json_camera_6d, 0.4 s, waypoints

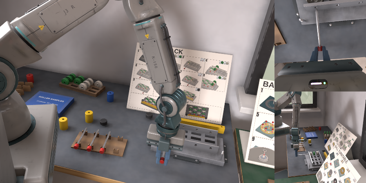R 81 223 833, -7 87 49, 97 18 -18, 14. Base. Camera 648, 7 -87 -50
{"arm": {"position": [0.081, 0.223, 0.833], "rotation": [0.239, -0.465, 0.852, 0.969, 0.176, -0.176], "gripper": 0.014}, "base": [0.000, 0.000, 0.000]}

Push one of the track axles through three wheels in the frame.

{"arm": {"position": [0.083, 0.219, 0.842], "rotation": [0.240, -0.476, 0.846, 0.968, 0.180, -0.173], "gripper": 0.007}, "base": [0.000, 0.000, 0.000]}
